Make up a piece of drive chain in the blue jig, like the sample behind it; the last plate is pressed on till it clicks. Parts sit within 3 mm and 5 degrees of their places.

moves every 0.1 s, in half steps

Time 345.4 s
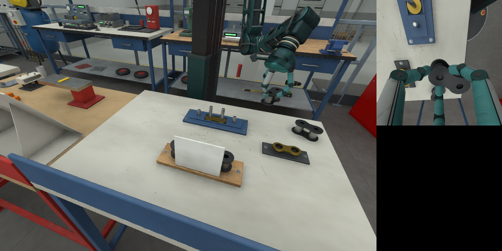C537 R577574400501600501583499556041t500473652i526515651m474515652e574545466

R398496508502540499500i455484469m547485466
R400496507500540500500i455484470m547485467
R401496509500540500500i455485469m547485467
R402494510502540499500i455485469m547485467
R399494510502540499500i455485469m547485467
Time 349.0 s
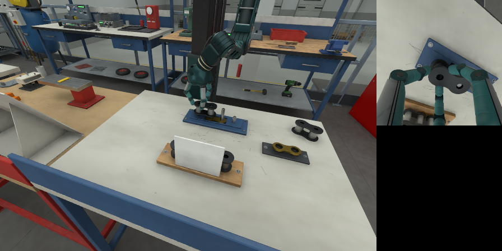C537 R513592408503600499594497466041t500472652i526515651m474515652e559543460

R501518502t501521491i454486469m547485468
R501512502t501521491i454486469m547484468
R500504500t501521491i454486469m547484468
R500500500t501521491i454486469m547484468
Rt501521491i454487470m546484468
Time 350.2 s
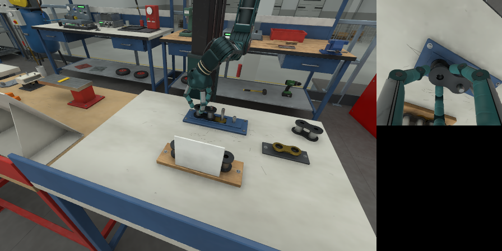C537 R513595408502600499594498466046t500470652i528516652m472516653e559543460

R500484500t500498500i501501500
R503470498t500492500i505503500m495503500
R511458495500498500500t500487500i511507500m489506500
R526452486501494502500i509505500
R553456471504488502500t500493500m494504500
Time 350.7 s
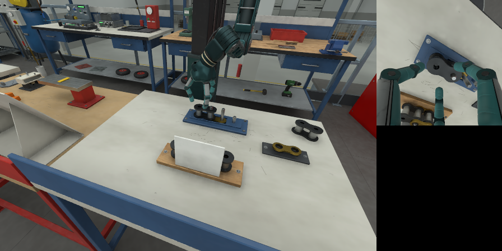C537 R516585406501600500595498469070t500457652i538522652m463521653e559543459

R579466457504484502500
R598480449501482502500
R606488451501482502500
R609496454500482500500
R610504456500482500500
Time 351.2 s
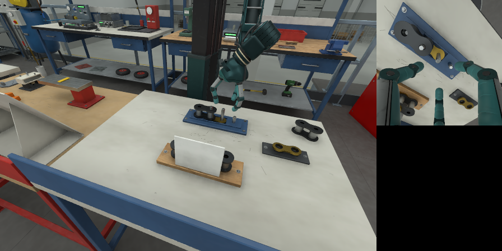C537 R542581394499600501599501484072t500456652i538522652m462522653e566542454

R610510461501482497500
R611512462501484497500
R612516464499484498500
R613518466499484498500
R615518472499484498500
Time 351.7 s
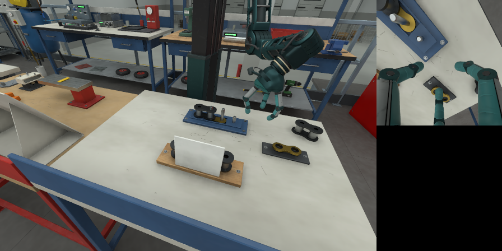C537 R571585384499600501600501499072t500456652i538522652m462522653e575540448

R614514475499486498500
R615512476499486498500
R615510476499486498500
R616508481499488498500
R615506483502488499500
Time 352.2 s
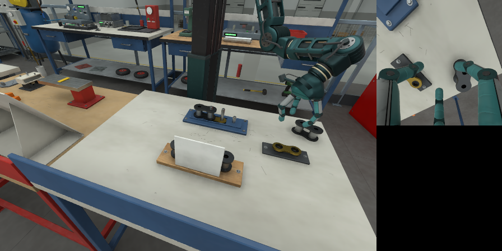C537 R601588379499600501599501511072t500456652i538522652m462522653e588534440

R607506486502490499500
R595504489499492498500
R577504494498492497500
R559504496499494498500
R539502499499496498500
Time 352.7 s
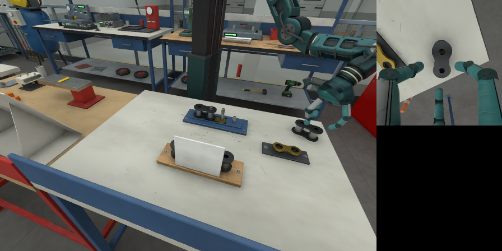C537 R622590377500600501598500517072t500456652i538522652m462522653e601526434

R523500499
R509500499499498498500
hold
hold
hold
hold
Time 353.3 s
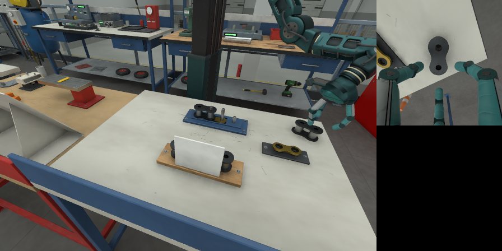C537 R624590377500600500598500519072t500456652i538522652m462522653e602525433

R498506501t500504500i497498500m504498500
R497514499t500505500i496498500m505497500
R497526499t500505500
R497532499t500505500i496498500m505497500
R497534499t500505500i496498500m505497500
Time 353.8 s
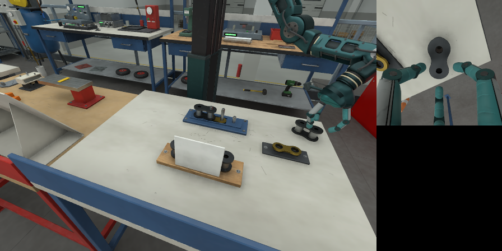C537 R623594376500600500598500519061t500461652i535520652m467519653e602524432

R499530498t500505500i496498500m505497500
R500522500t500505500i496498500m505497500
R501512502t500505500i496498500m505497500
R500506500t500505500i496498500m505497500
R500502500t500505500i496498500m501500500
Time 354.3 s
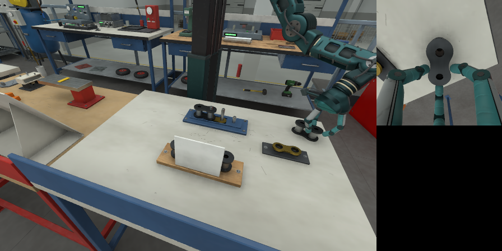C537 R623599376500600500598500519047t500469653i529517652m473515653e603523431

Rt500499500i496498501
Rt500512495i485491494m517490492
Rt500525488i470483483m533481481
Rt500535481i460477471m542476469
Rm540477470
R500496500m539477471
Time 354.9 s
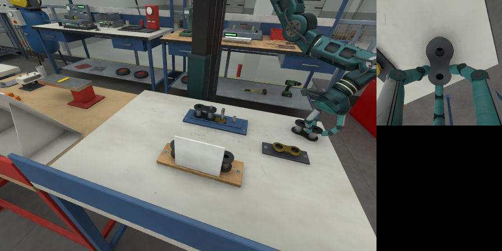C537 R623599376500600500598500519041t500471651i527515652m476514652e603523431

R500488500
R500478500
R500466500
R500462500
R500468500m538478473
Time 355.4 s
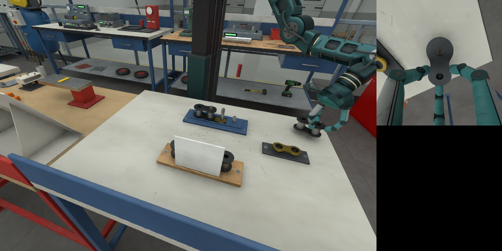C537 R623594376501600500598499519041t500471652i527515652m477513651e602524433

hold
hold
hold
R491492501501498502500
R478488502501496502500
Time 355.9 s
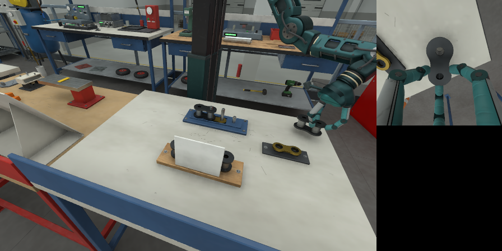C537 R622592376500600500598500519041t500471652i527515652m477513651e602525433

R455480507504492502500
R437474512503488501500
R417468515503484501500
R403464519501480502500
R398460522501478502500
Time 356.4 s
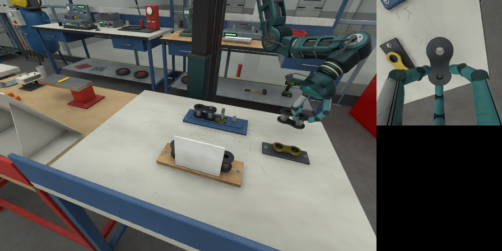C537 R603586380500600501595500532041t500471652i527515652m477513651e590534441

R397462525500478500500
R399462524500478500500
R400462526501478502500i461476471
R398460527501480502500
R398464527499480503500i461476471
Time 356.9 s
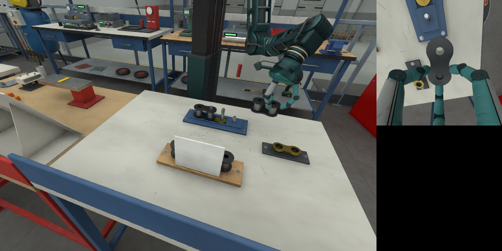C537 R576577386500600501587499549041t500471652i527515652m477513651e577541453

R398470530499480503500i461476471
R401476530500480504500i461476471
R408486530500482504500i461476471
R419498526500484504500i461476471
R440514522502488503500i461476471m537478474
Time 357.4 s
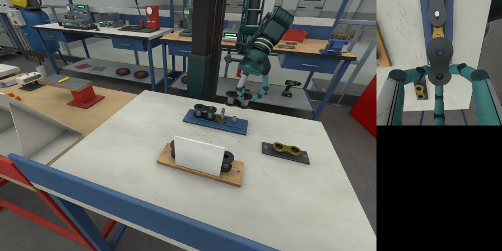C537 R553574393498600501578501563041t500471652i527515652m477513651e569544463

R461522513500492504500i461476471m537478474
R481522507499496503500i461475471m537478474
R493516504i461475471m537478474
Ri461475471m537478474
Ri461475471m537478474
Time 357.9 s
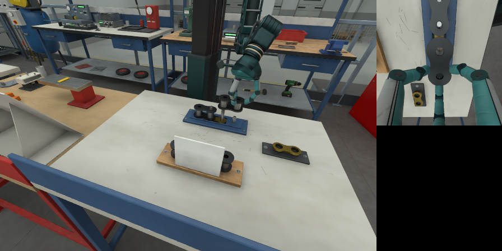C537 R549579395497600501576501565041t500471652i527515652m477514651e568545467

R502496499i461475471m537478474
Ri461475471m537478474
Ri461475471m537478474
R500500500501500502500i461475471m537478474
R500502500i461475470m537478474
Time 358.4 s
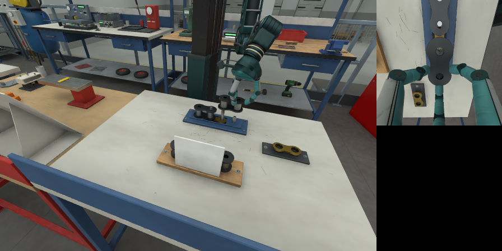C537 R549579394497600502576501565041t500471652i527515652m477514651e568545467

R500506500i461475470m537478474
R500512500i461475470m537478474
R500520500i461475470m537478474
R499526503i461475470m537478474
R499530503i461475470m537478474
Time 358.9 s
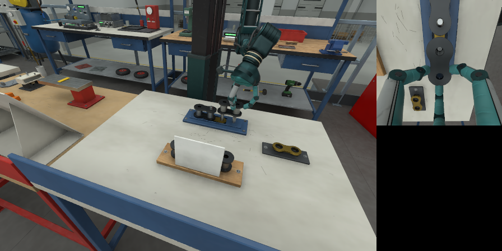C537 R549585394497600502576501565041t500471652i527515652m477514651e568545468

R499532503i461475470m537478474
R500532500i461475470m537478474
R500532500i461474470
R500528500i461474470m537478475
R500520500i461474470m537478475
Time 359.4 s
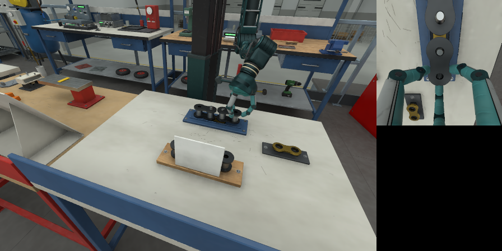C537 R549593394497600502576501565041t500471652i527515652m477514651e569545470

R500512500i461474470m537478475
R500506500i461474470m537478475
Ri461474470m537478475
Ri461474470m537478475
Ri461474470m537478475
Ri461474470m537478475
R500502500t500526488i469479480m529482483
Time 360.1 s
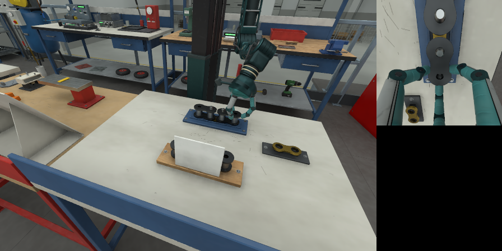C537 R549595394497600501576501565041t500471652i527515652m477514651e569545470

R500500500t500509497i488492495m511493496
Rt500499500i500500501m500500501
R500498500t500499500i501500500m499500500
R500496500t500499500i501501500m499501500
R500488500t500498499i501501499m499501499
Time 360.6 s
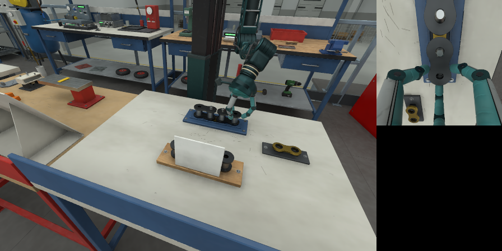C537 R549594394497600502576501565047t500469652i529517653m474515652e569545470

R500476500t500495500i504502500m494503500
R505462497t500489500i509505500m488507500
R511456488t500491501i507504500m490506500
R528464470501498497500i504502500m494503500
R545480452
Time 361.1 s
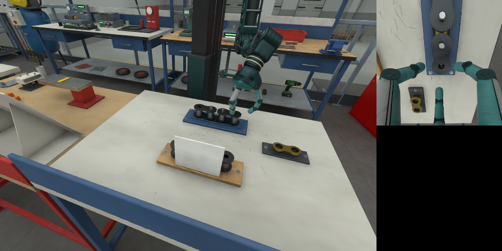C537 R552586392497600501576501565067t500458652i537521652m464521652e569545466

R562496434
R573506425501500497500
R580514421
R581520422
R579522423
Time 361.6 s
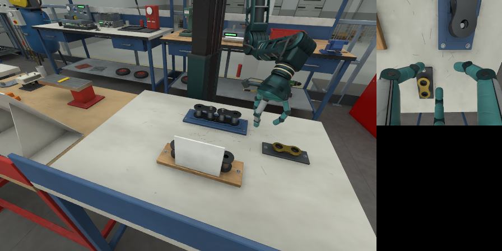C537 R570588373499600502576500565068t500458652i537521652m464521652e574540448

R576522426497502499500
R571518433
R564516440
R554514451498500497500
R543510463
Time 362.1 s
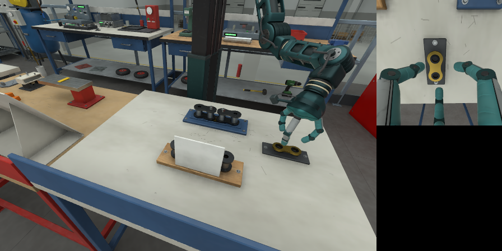C537 R588593357499600501576500564068t500458652i537521652m464521652e583530431

R528506477
R517502486
R507502493
hold
hold
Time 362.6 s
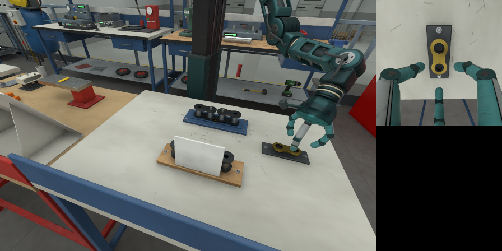C537 R592594353500600501576500564068t500458652i537521652m464521652e586525426

hold
R500506500t500505500i496498500m504498500
R500514500498498501500
R500526500t500505500i496498500
R501534502t500505500i496498500m504498500
R500536500t500505500i496498500m504498500
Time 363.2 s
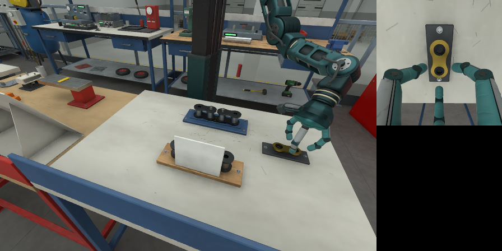C537 R592598353500600500576500565057t500464652i532519652m468519652e586525426

R500532500t500505500i496498500
R500522500t500505500i496498500m504498500
R500514500t500505500i496498500
Rt500505500i496498500m504498500
Rt500505500i496498500m503498500
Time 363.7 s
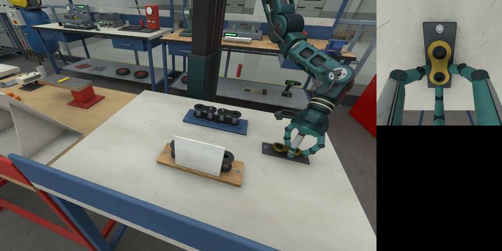C537 R592604353500600500576500565044t500472653i527515652m473516652e587523423

Rt500499500i496498500m503498500
Rt500499500i500500499m503498501
Rm504498501
Rt500509497i490494496m508496497
Rt500522491i474485488m523486487
R500498500t500531483i463479476m534480475
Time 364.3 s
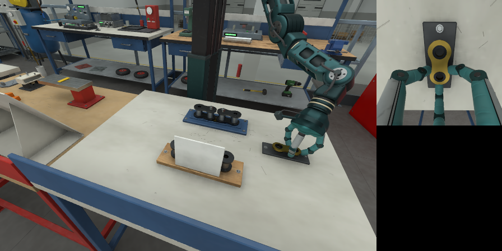C537 R592604353500600500576500565036t500474652i524514652m478513652e587523423

R500490500t500525488i470483483m528484483
R500480500m526485484
R500470500i470483482m525485485
R500466500
R499476503t500526487i468481480m527484483
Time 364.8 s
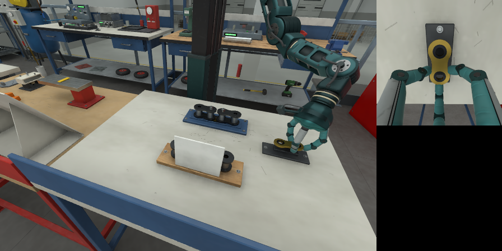C537 R592598353500600500576500565036t500474652i524514651m479512651e586525426

Rt500529485i464479477m531482480
R500498500t500532482i461478472m534480476
Rt500533480i460477470m535480474
hold
R498496501t500533481m535480475
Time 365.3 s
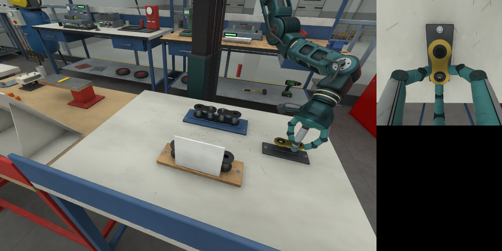C537 R592597353500600500576500565035t500475651i524514651m479512651e586525426

R492492505
R480488513
R461482528
R444472543502502499500
R428470558
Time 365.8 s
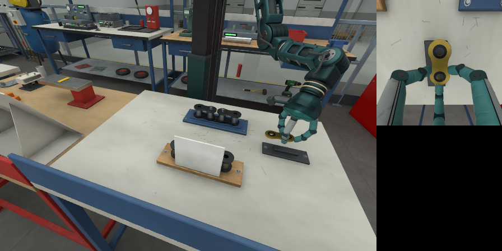C537 R583593359500600500576500564035t500475652i524514651m479512651e581532433

R417468567
R413468572501498502500
R413466572
R413470572
R413472572
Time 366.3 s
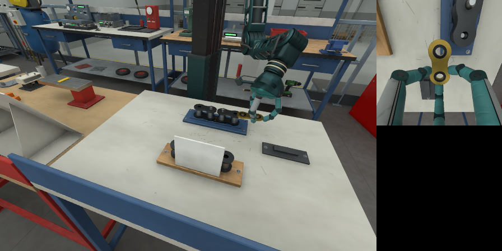C537 R560585378500600500576500565035t500475652i524514651m479512651e571541452

R414476574500500500500
R415480575
R420490572i460476469m534481476
R429500564
R446514549
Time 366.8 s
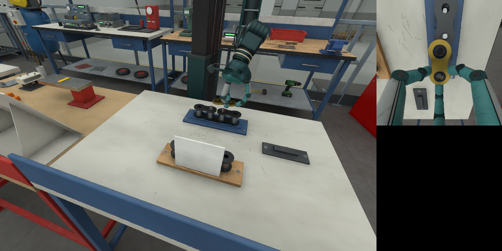C537 R540582396500600500576500565035t500475652i524514651m479512651e567545467

R462524534501502502500
R482526516
R494522506
R500512500
hold
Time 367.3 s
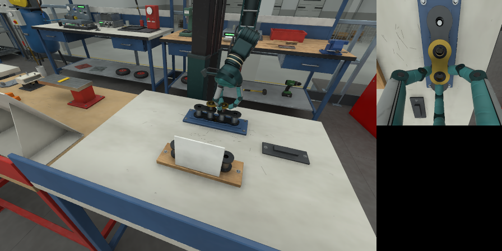C537 R537587399500600501576500565035t500475652i524514651m479512651e567546472

hold
hold
R500504500i460476469m534481477
R500508500
R500512500
R500510500
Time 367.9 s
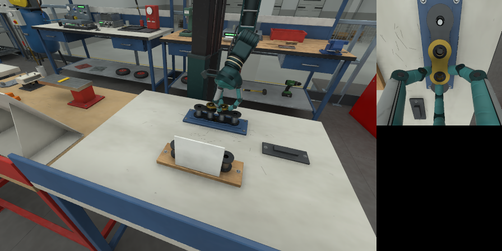C537 R537589399500600500576500565035t500475652i524514651m479512651e567546472

R501510502
R500510500
R500508500
R500506500
hold
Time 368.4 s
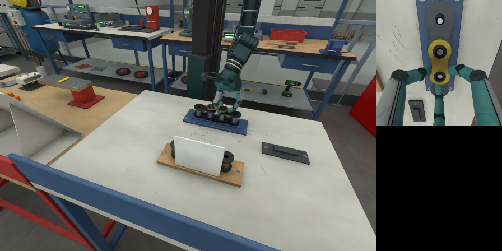C537 R537592399500600500576500565035t500475652i524514651m479512651e567546473

Rt500533480i460476468m534481478
hold
hold
Rt500518492i477486488m519490491
R500498500t500500501i499500500m501500500
R500496500t500499500i501500500m499500500
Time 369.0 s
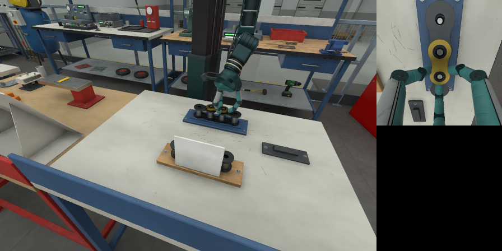C537 R537591399500600500576500565037t500474652i525514652m478513651e567546473

R500494500t500499500i501501500m499501500
R500488500t500499499i501500499m499501499
R498482501t500498499i501501499m499501499
R500482500t500495500i503502500m495503500
R500486500m495503501
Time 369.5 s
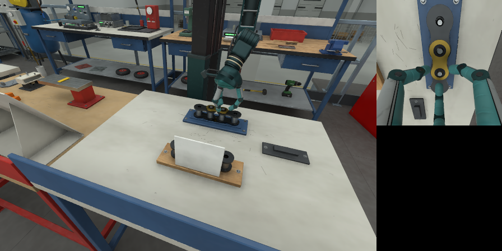C537 R537588399500600500576500564044t500470652i527516651m475514651e567546472

R500492500
R500496500t500498500m498501501
Rm498501501
hold
Rt500502500i499499500m502499500
R500500500500502500500t500504501i497498501m504497500
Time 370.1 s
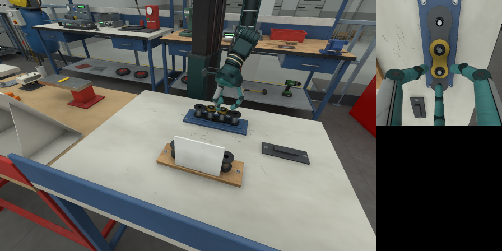C537 R537587399500600500576500564050t500467652i529517652m471517652e567546472

R498500501500504500500
R496500500500508500500t500505500i496498500m504498500
R494500502500512500500t500506500i495497500m504498500
R494500502500516500500t500506500i495497500m504498500
R493500504500518500500t500505500m504498500
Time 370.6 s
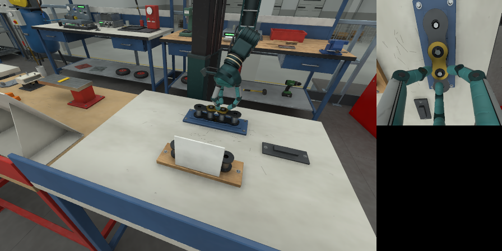C537 R536587399500600500582500557035t500475653i523513653m477513652e567546471

R493500504500520500500t500506500i495497500m504497500
R492500505500522500500t500506500i495497500m504497500
R490500504500524500500t500505500i495497500m504497500
R490500504500524500500t500506500i495497500m504497500
R490500504500522500500t500506500i495497500m504497500
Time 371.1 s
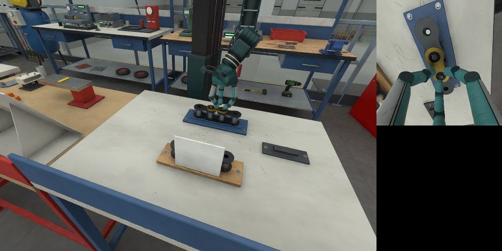C537 R533587400500600500592500539019t500484653i516509653m483510653e566545469

R490500504500522500500t500506500i495497500m505497500
R492500503500522500500t500506500i495497500m505497500
R492500503500520500500t500506500i495497500m505497500
R494500502500518500500t500506500i495497500m505497500
R494500502500514500500t500505500i495497500m505497500
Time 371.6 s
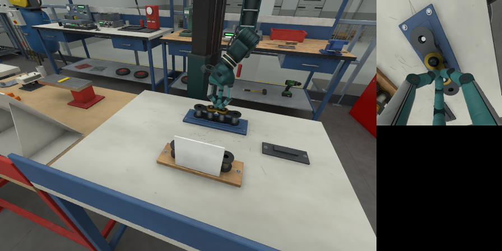C537 R531587401500600500598500522003t500493653i509505653m490506653e566545467

R497500502500510500500i495497500m505497500
R498500501500506500500i495497499m505497499
R498504501t500506497i493496496m506497497
R500508500t500505497i494497496
R500510500
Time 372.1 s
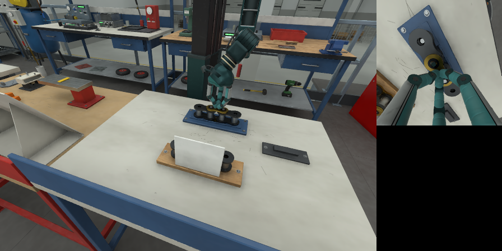C537 R531589401500600500598500518000t500493653i507504653m493504653e566545467

R500510500t500506497i493496496m506497496
R500512500m506497497
R501514502t500511494i487492492m512493492
R501520502t500523485i472484478m527485479
R500526500t500533475i461478461m538478462
